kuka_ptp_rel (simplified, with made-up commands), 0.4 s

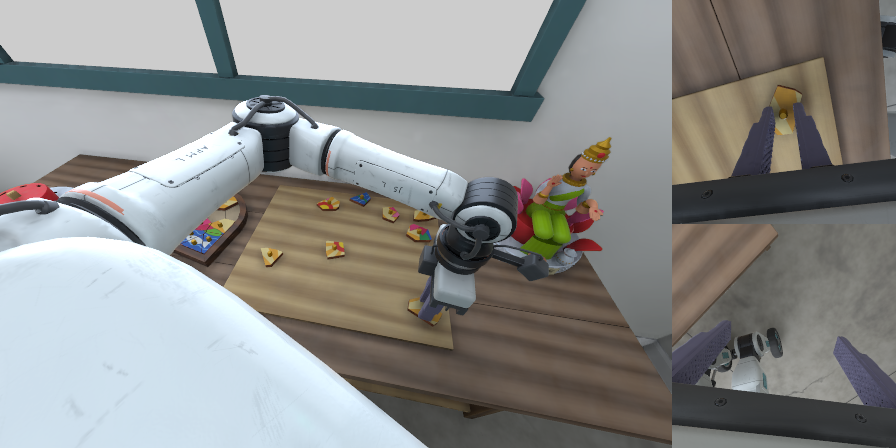R joints -3 106 14 126 -71 89 -116, 321 -366 184, 0 0 -100, -42 -91 0, 128. L joints 85 18 -95 100 -96 85 10, 409 25 35, 0 0 -100, -95 -31 0, 24. Torso joints 328. Base. Head 36 47. Camera 135 46 496, 55 40 -73, 58 -81 0

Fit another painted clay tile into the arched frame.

L: PTP_REL {A1 -0.14, A2 -0.02, A3 -0.07, A4 -0.03, A5 -0.14, A6 -0.11, A7 0.00}
L: GRIP(6.0)
